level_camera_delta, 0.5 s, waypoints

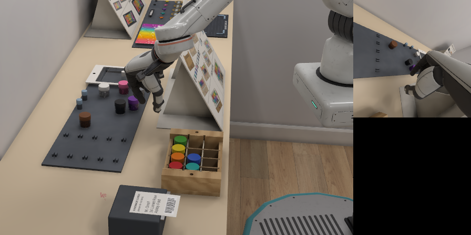R -59 774 1477, 16 96 21, -70 -4 71, 23, tips 21 36 177, 22 98 178, 9 62 106, -14 57 94, -30 55 85. Base. Camera 859, 1 49 87, 100 -2 0

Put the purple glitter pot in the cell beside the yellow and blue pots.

R451509603515513485501t500500500i500500500m500500499r500500499l500500500 B500500500
